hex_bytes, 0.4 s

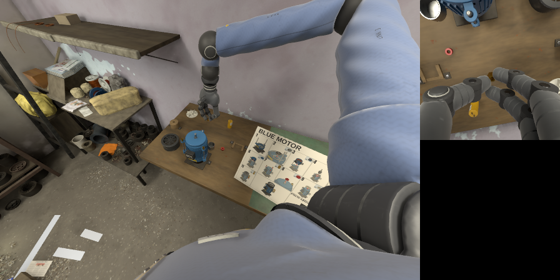R -5 526 624, -2 100 5, -76 -5 65, 0, tips 0 -10 176, 15 13 178, -15 4 176. Base. Head -20 49. Camera 712, 0 76 65, 100 0 0

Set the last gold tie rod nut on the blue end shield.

B586B764D7FE83E822FFF800800800800800800800800800800800800800800
